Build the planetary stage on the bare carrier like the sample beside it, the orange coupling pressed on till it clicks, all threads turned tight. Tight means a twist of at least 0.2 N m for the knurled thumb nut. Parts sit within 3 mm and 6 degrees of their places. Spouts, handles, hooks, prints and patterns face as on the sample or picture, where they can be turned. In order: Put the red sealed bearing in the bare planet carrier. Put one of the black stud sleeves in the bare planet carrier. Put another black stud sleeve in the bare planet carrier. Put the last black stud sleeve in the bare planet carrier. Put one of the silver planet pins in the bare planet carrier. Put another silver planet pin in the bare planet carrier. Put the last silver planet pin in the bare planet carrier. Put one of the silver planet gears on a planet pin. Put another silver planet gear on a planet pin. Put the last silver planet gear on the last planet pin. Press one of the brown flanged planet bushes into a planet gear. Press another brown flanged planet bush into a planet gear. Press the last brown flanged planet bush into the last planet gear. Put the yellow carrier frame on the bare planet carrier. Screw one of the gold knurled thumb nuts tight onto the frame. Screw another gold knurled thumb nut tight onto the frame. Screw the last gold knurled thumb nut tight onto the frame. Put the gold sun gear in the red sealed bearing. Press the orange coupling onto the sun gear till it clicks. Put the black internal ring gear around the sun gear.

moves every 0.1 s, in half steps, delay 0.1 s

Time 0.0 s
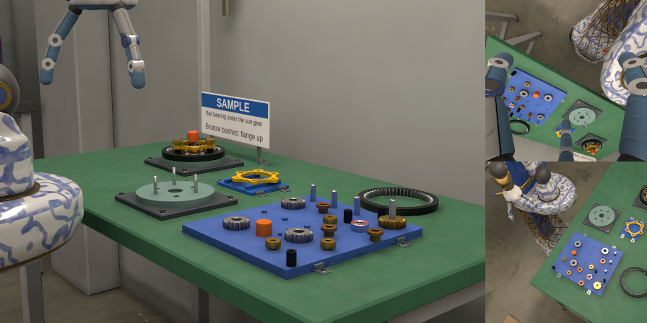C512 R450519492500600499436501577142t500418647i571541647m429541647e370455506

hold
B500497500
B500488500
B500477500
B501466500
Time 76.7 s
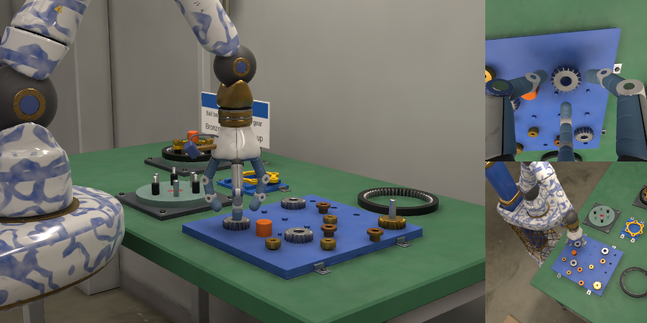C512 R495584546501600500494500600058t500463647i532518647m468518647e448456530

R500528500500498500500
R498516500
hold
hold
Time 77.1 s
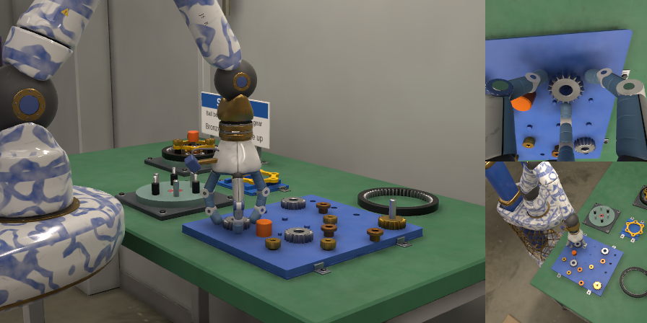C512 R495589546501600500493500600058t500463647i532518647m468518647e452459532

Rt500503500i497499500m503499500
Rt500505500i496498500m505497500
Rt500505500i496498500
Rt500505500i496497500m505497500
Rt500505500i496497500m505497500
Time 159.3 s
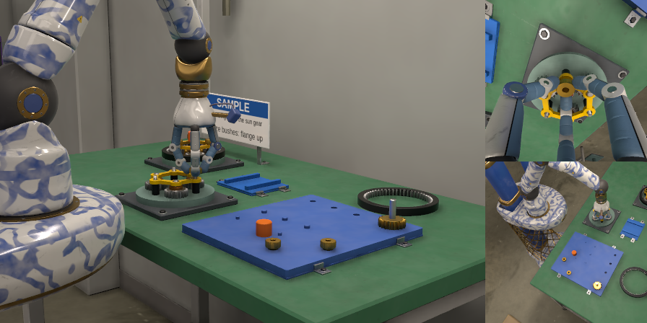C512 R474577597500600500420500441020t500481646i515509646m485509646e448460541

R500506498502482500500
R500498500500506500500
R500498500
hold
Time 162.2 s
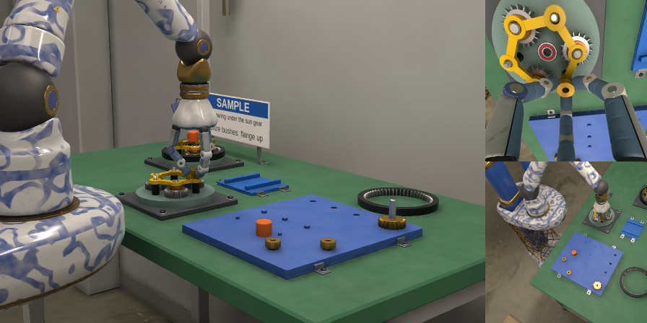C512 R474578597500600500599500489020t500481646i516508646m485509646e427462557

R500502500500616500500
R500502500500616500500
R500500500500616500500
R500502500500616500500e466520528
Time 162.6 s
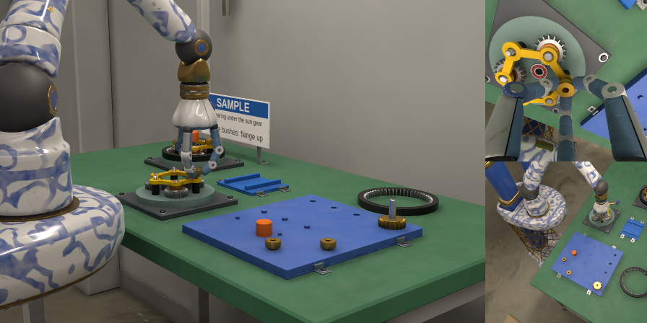C512 R474578596500600500559500419020t500481646i515509646m485508646e421464561

R500502502500616500500
R500500502498608500500
R500500502500570500500
Ri483488490
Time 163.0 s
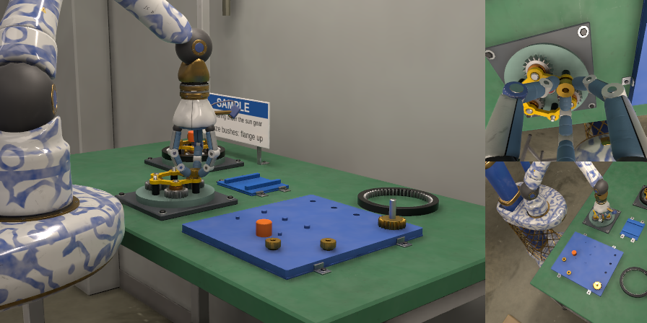C512 R474578596500600500485500401020t500481646i515509646m484508646e415468566

R502500500500504500500
hold
hold
R502502502500494500500t500512495i487491493m514490492
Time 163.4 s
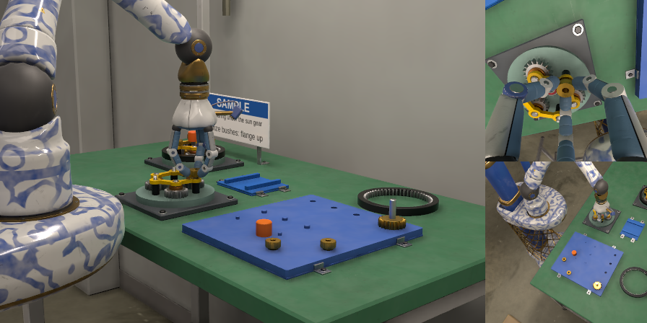C512 R474578596500600500480500402020t500481646i515509646m484508646e414468567

R500502502500486500500t500504499i495497498m505497498
R500502502500470500500t500499500i501500500m499500500
R500502502500450500500t500499500i501500500m499500500
R500502500500420500500t500498500i501500500m499501500
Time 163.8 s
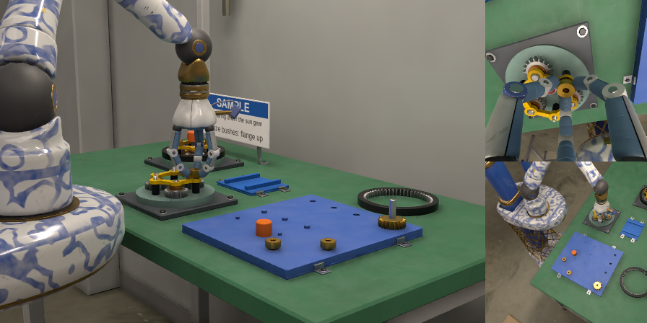C512 R474578597500600500493500400023t500480646i516511646m482509647e415468567

R500500500500396500500t500497500i502500500m499501500
R500500500500386500500i502500499
R500498500500384500500t500500499
R500498500500384500500t500501500m499501500
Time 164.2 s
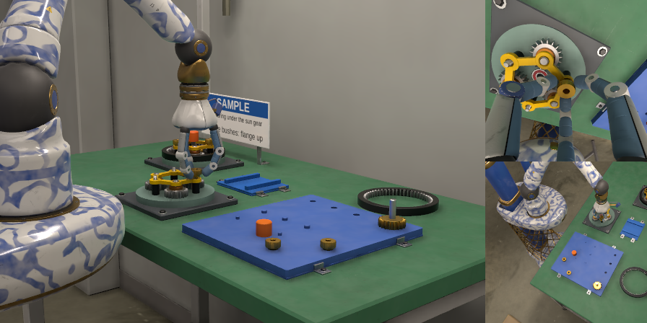C512 R474578597500600499561499421027t500477646i518511646m481510647e420465563

R500498500502384500500t500499500i501501500e525488481
R500500500502384500500i502501501m499502500
R500500500500384500500
R500500500500384500500m499501500
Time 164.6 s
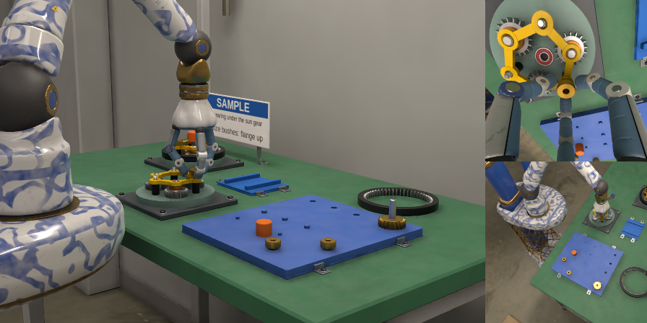C512 R474578597500600500600500503030t500477646i520512646m480511647e427462557

R500500500500384500500
R500500498500384500500
R500498500500384500500
R500498500500384500500
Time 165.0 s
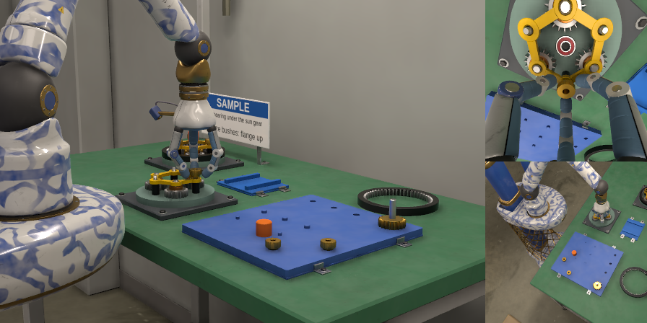C512 R474578597501600500572500569031t500477646i520512647m480512647e431461554

R500500500500384500500
R500500500500384500500
R500500500500384500500
R500500500500384500500e520500488
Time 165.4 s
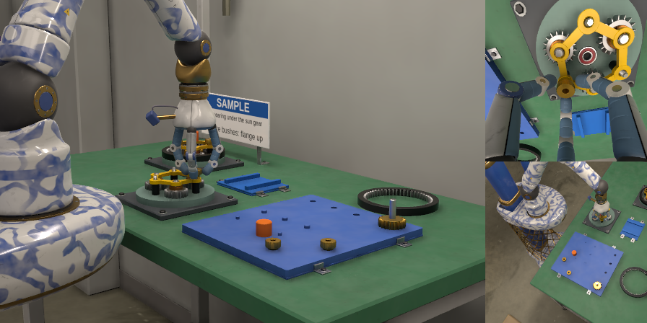C512 R474578597501600500497500600031t500477646i520512647m480512647e436460550

R500500500500384500500
R500500500500384500500
R500498498500384500500
R500498498500384500500
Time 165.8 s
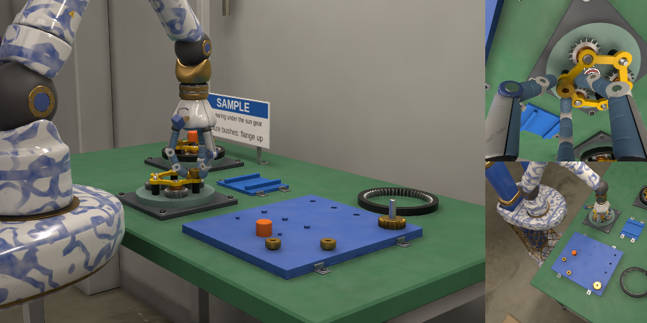C512 R474578597500600500424500565031t500477646i520512647m480512647e441460547

R500500500500384500500
R500500500500384500500
R500500500500384500500
R498500500500384500500e520504486
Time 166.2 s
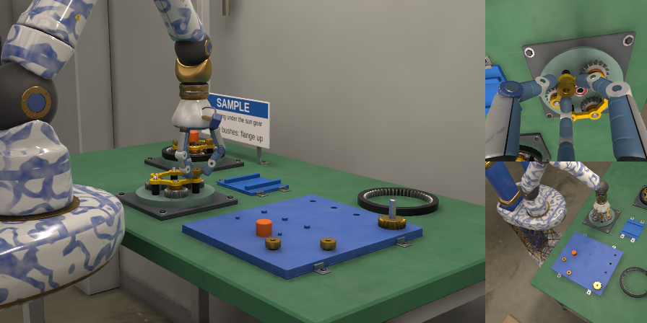C512 R474578597501600500401501487031t500477646i520512647m480512647e446460544

R498500500500392500500
R500500500500432500500
R502500498500474500500
R500500500
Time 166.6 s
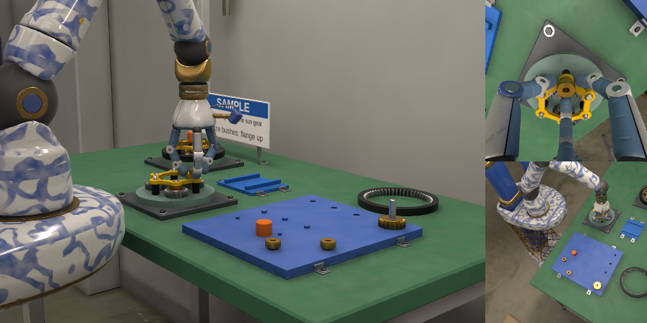C512 R474578597501600500426500433031t500477646i520512647m480512647e450461541

hold
hold
hold
R500498500500504500500t500504501i496497500m505497500
R500498500500512500500
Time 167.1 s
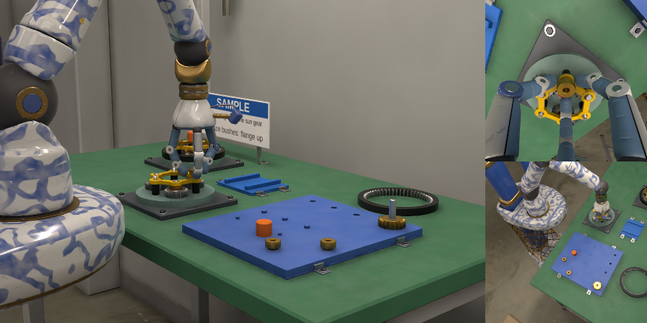C512 R474578597501600500426500432031t500477646i520512647m480512647e450461541

R500500500500522500500t500504500i496497500m505497500
R500500500500538500500t500501500i499500500m505497500
R500500500500568500500t500504498i496498498m504498498
R500500498500598500500t500510496i487494494m511493494
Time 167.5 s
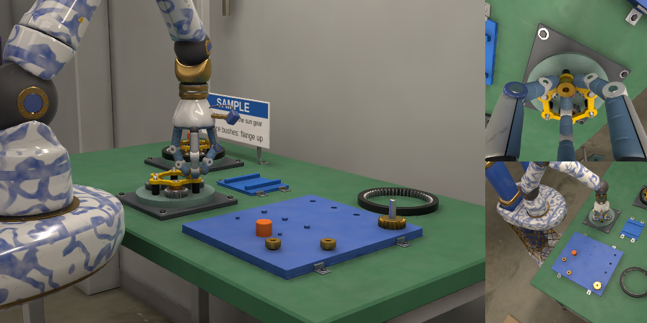C512 R474578597500600500414500450023t500480647i518510647m484509648e449461542

R500500498500614500500t500515493i481490490m517490489
R500500498500616500500t500517492i479489488m519488488
R500500500500616500500
R500500500500616500500
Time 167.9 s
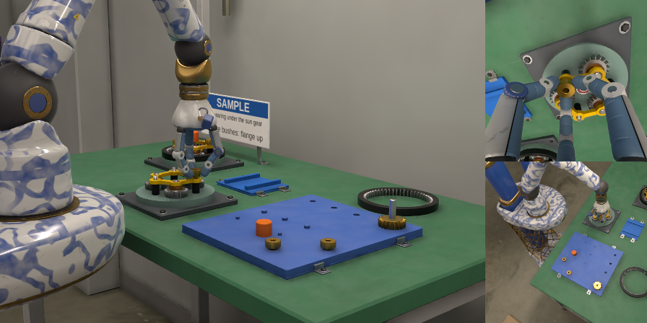C512 R474578597500600500404500527020t500481646i516509646m485508646e445460544

R500498500500616500500e471498521
R500498498500616500500m520489488
R498500500500616500500
R498500498500616502500
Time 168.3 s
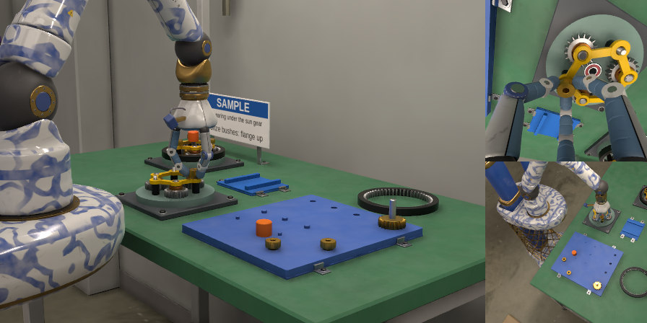C512 R474578597501600500455500589020t500482646i516509646m485509646e439460548

R498498500498616502500
R498500500498616500500
R498500500500616500500
R498498500500616500500
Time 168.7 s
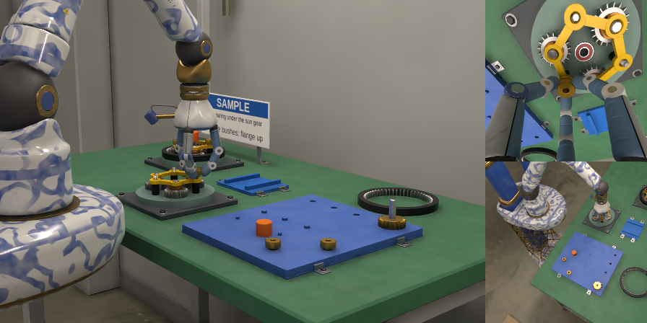C512 R474578597500600500536500593020t500482646i516509646m485509646e435460552

R498500500500616500500
R498500500500616500500
R498500500500616500500e469508520
R500500502500616500500
